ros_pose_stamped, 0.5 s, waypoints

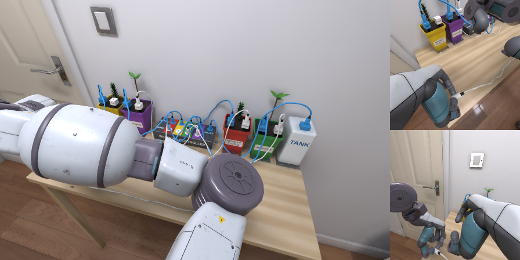R 642 254 225, 13 52 -84, 98 5 18, 13, tips 24 34 133, 26 82 135, 9 54 93. L 635 336 73, -43 -20 -88, -89 25 38, 0, tips 24 -44 132, 28 -70 135, 9 -55 82. Base. Camera 357 -289 578, 74 18 -65, 25 -97 2
right_pose: {position: {x: 0.6416, y: 0.2541, z: 0.2250}, orientation: {x: -0.645, y: -0.711, z: -0.248, w: 0.131}}
right_gripper: {position: 0.0135}
right_thumb: {thumb_x: 0.0243, thumb_y: 0.0343, thumb_z: 0.1333}
right_index: {index_x: 0.0263, index_y: 0.0820, index_z: 0.1355}
right_middle: {middle_x: 0.0089, middle_y: 0.0543, middle_z: 0.0926}
left_pose: {position: {x: 0.6348, y: 0.3355, z: 0.0732}, orientation: {x: 0.610, y: -0.753, z: -0.060, w: 0.239}}
left_gripper: {position: 0.0000}
left_thumb: {thumb_x: 0.0236, thumb_y: -0.0435, thumb_z: 0.1320}
left_index: {index_x: 0.0277, index_y: -0.0696, index_z: 0.1352}
left_middle: {middle_x: 0.0087, middle_y: -0.0548, middle_z: 0.0816}
base: {forward: 0.0000, left: 0.0000, turn_left: 0.000}

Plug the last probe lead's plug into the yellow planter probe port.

right_pose: {position: {x: 0.6404, y: 0.2795, z: 0.1881}, orientation: {x: -0.645, y: -0.708, z: -0.252, w: 0.136}}
right_gripper: {position: 0.0133}
right_thumb: {thumb_x: 0.0245, thumb_y: 0.0342, thumb_z: 0.1333}
right_index: {index_x: 0.0264, index_y: 0.0827, index_z: 0.1347}
right_middle: {middle_x: 0.0089, middle_y: 0.0541, middle_z: 0.0920}
left_pose: {position: {x: 0.6473, y: 0.3051, z: 0.1024}, orientation: {x: 0.470, y: -0.736, z: -0.116, w: 0.474}}
left_gripper: {position: 0.0001}
left_thumb: {thumb_x: 0.0263, thumb_y: -0.0579, thumb_z: 0.1249}
left_index: {index_x: 0.0302, index_y: -0.0556, index_z: 0.1263}
left_middle: {middle_x: 0.0087, middle_y: -0.0553, middle_z: 0.0792}
base: {forward: -0.0004, left: -0.0006, turn_left: 0.000}
